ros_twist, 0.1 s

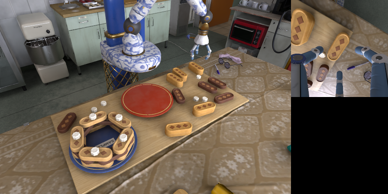R 350 336 127, -1 -1 -100, 9 100 -1, 90, tips 0 -54 147, 45 26 147, -45 26 147. Base. Camera 1100 -638 706, -64 45 -62, 58 81 -1

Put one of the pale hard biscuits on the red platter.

twist: {linear: {x: -0.002, y: 0.010, z: -0.057}, angular: {x: 0.00, y: 0.00, z: 0.00}}
gripper: {position: 0.083}
thumb: {thumb_x: 0.000, thumb_y: -0.041, thumb_z: 0.000}
index: {index_x: 0.092, index_y: 0.056, index_z: 0.009}
middle: {middle_x: -0.092, middle_y: 0.056, middle_z: 0.009}
cmd_vel: {linear: {x: 0.000, y: 0.000}, angular: {z: 0.00}}
